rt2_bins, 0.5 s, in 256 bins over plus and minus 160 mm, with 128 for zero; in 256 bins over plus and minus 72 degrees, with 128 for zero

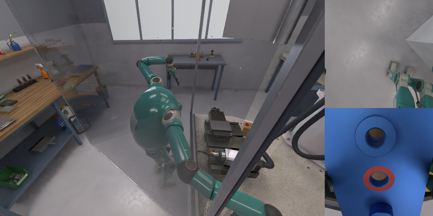R 142 -776 903, -12 1 -99, -3 -100 0, 105, tips 0 -61 146, 12 61 147, -12 61 147. L 273 373 1081, 22 7 -97, 30 -95 0, 126, tips 0 75 145, 12 -74 147, -12 -74 147. Base. Camera -197 -798 1727, 22 76 -62, 95 -31 -4

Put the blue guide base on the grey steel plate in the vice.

0 172 161 182 127 128 158 73 128 128 128 128 128 128 128 128 128 128 128 128 128 128 128 0 128 128 128 128 128 128 128 128 128 128 128 128
